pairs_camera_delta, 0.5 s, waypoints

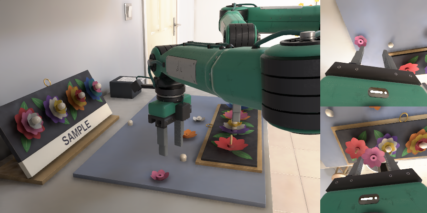R 214 17 871, 3 94 33, 22 -33 92, 62. L 27 96 757, 3 95 32, 61 -27 74, 53. Base. Camera 418, -2 -95 -33

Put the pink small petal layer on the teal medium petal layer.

R: position x=-22 y=+35 z=-48 rotation rx=-0.5 ry=+3.1 rz=+1.6 grip=-4 | L: position x=-29 y=+44 z=-25 rotation rx=+0.0 ry=+4.2 rz=+1.6 | base forward=+0 left=+0 turn_left=+0.0
